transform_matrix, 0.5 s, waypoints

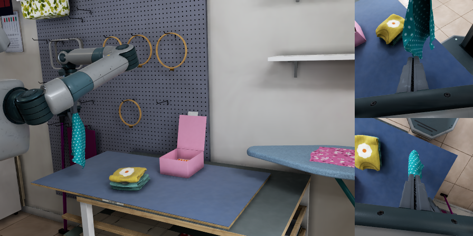R 457 -14 380, 1 0 -100, -25 97 0, 2. L 565 95 258, -29 -67 -68, -91 42 -2, 2. Base. Camera -732 -1299 657, 84 50 -20, 50 -86 -4
right matrix: -0.969 -0.245 0.008 0.457 -0.245 0.970 0.001 -0.014 -0.008 -0.001 -1.000 0.380; gripper: 0.002
left matrix: -0.300 -0.908 -0.294 0.565 -0.612 0.419 -0.670 0.095 0.732 -0.021 -0.681 0.258; gripper: 0.002
base: 0.000 0.000 0.000

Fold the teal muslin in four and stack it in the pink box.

right matrix: -0.861 -0.508 0.000 0.425 -0.508 0.861 0.001 0.017 -0.001 0.001 -1.000 0.357; gripper: 0.000
left matrix: -0.571 -0.739 -0.358 0.568 -0.602 0.673 -0.430 0.109 0.559 -0.030 -0.829 0.268; gripper: 0.000
